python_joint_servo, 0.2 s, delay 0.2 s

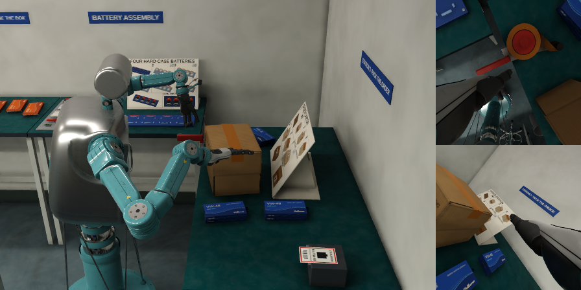R joints 54 68 -28 135 51 -64 41, 517 -240 212, 39 14 -91, 86 29 41, 29, tips 56 104 74, 26 142 99, 4 154 102. L joints 66 82 -47 95 117 -89 111, 458 368 165, 10 -93 -35, 9 -34 94, 0, tips 64 -96 80, 23 -80 105, 4 -84 111. Torso joints 222. Base. Camera 215 -1705 1066, 16 88 -45, 98 -18 -1
right.servo_j([0.935, 1.188, -0.495, 2.365, 0.894, -1.109, 0.716])
right.gripper.move(0.029)
right.move_thumb(0.056, 0.104, 0.074)
right.move_index(0.026, 0.142, 0.099)
right.move_middle(0.004, 0.154, 0.102)
left.servo_j([1.145, 1.433, -0.821, 1.662, 2.050, -1.549, 1.935])
left.gripper.move(0.000)
left.move_thumb(0.064, -0.096, 0.080)
left.move_index(0.023, -0.080, 0.105)
left.move_middle(0.004, -0.084, 0.111)
torso.move(0.222)
base.move(0.000, 0.000, 0.000)

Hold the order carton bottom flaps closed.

right.servo_j([1.096, 0.774, -0.721, 2.345, 0.594, -1.417, 0.810])
right.move_index(0.026, 0.144, 0.096)
right.move_middle(0.004, 0.153, 0.102)
left.servo_j([1.083, 1.367, -0.843, 1.305, 1.999, -1.607, 1.613])
